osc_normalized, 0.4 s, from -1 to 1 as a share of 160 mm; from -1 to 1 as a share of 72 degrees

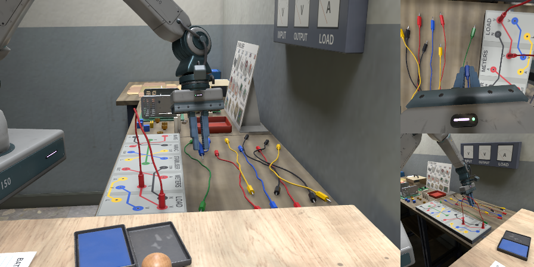R 578 39 97, 12 -29 -95, -93 -37 0, 10. Base. Camera 695 -800 354, -13 96 -26, 99 14 -1

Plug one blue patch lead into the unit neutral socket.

[-0.269, 0.247, 0.037, 0.364, 0.202, 0.169, 1.00, 0.000, 0.000, 0.000]
